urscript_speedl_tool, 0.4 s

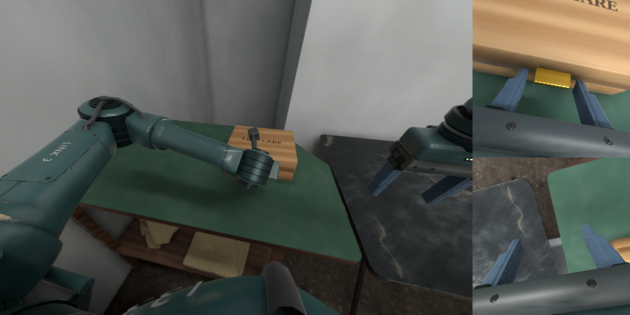R 304 230 184, 2 100 8, -98 0 21, 79. L 69 348 375, 16 68 72, 97 1 -23, 62. Base. Head 13 39. Camera 404, 0 63 78, 100 0 0

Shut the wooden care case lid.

speedl(in_tool([0.000, 0.000, 0.000, 0.00, 0.00, 0.00]), a=5) # right
rq_move(73) # right
speedl(in_tool([0.004, -0.026, -0.100, 0.00, -0.04, -0.01]), a=5) # left
rq_move(87) # left
set_base([0.000, 0.000, 0.000])
set_head([0.00, 0.00])
